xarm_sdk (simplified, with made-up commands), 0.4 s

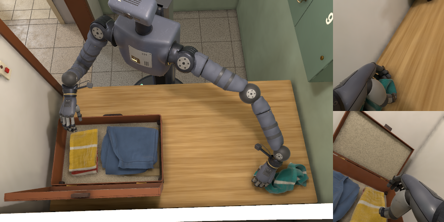R 535 -155 204, 42 28 -86, 83 26 49, 60, tips 15 9 124, 21 84 125, 4 84 125, -13 84 122, -27 86 109. L 373 763 16, -4 0 -100, -99 12 4, 44, tips 15 -17 124, 21 -76 125, 4 -76 125, -12 -77 122, -28 -79 109. Base. Camera 700 424 1402, -31 -16 -94, -41 91 -2
right.set_servo_cartesian([534.7, -155.4, 203.7, 150.3, -7.0, 111.2])
right.set_gripper_position(533)
right.move_thumb(14.9, 9.1, 124.4)
right.move_index(20.6, 84.3, 125.1)
right.move_middle(3.7, 84.3, 125.4)
right.move_ring(-12.7, 84.4, 121.5)
right.move_little(-27.4, 86.3, 109.5)
left.set_servo_cartesian([373.4, 762.5, 16.4, 177.9, 0.0, -97.0])
left.set_gripper_position(389)
left.move_thumb(15.2, -17.3, 124.4)
left.move_index(20.8, -76.2, 125.5)
left.move_middle(4.1, -76.3, 125.1)
left.move_ring(-12.4, -76.9, 121.5)
left.move_little(-27.9, -79.1, 108.9)
base.move(0.0, 0.0, 0.0)

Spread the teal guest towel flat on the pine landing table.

right.set_servo_cartesian([534.6, -155.5, 203.7, 150.3, -7.0, 111.3])
right.move_thumb(15.0, 8.9, 124.3)
right.move_index(20.5, 84.5, 125.1)
right.move_middle(3.8, 84.4, 125.3)
right.move_ring(-12.6, 84.6, 121.5)
right.move_little(-27.4, 86.5, 109.4)
left.set_servo_cartesian([373.6, 763.9, 16.0, 177.9, 0.1, -96.9])
left.set_gripper_position(294)
left.move_thumb(15.2, -22.8, 124.4)
left.move_index(20.8, -71.7, 125.5)
left.move_middle(4.1, -71.8, 125.1)
left.move_ring(-12.4, -72.4, 121.5)
left.move_little(-27.9, -73.1, 108.9)
